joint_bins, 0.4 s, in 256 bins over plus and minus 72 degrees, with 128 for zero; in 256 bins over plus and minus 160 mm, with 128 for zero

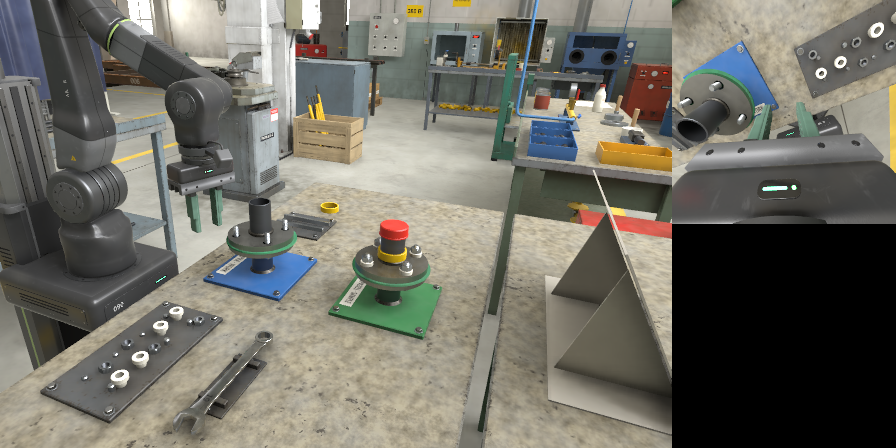R joints -8 10 108 1 62 28, 385 -16 175, 0 1 -100, -34 -94 -1, 35. Torso joints 461. Base. Camera 910 -653 523, -35 85 -40, 92 39 3

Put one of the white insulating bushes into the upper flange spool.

150 141 137 128 106 106 81 128 128 128 128
